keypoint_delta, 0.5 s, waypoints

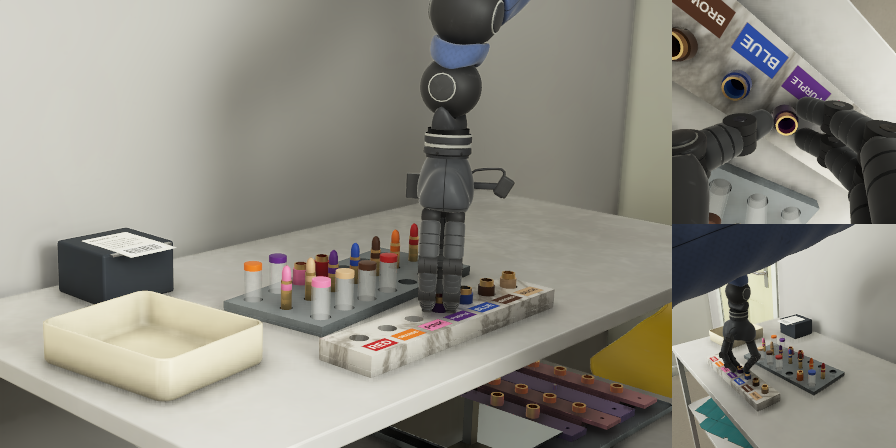R 143 422 1379, -1 100 -8, -13 -8 -99, 19, tips 0 -21 175, 15 20 177, -15 21 178. Camera 472, 1 24 97, 100 -2 0

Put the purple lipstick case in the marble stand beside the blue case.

R493481504506501512494499486t500492501i500506501m500505500
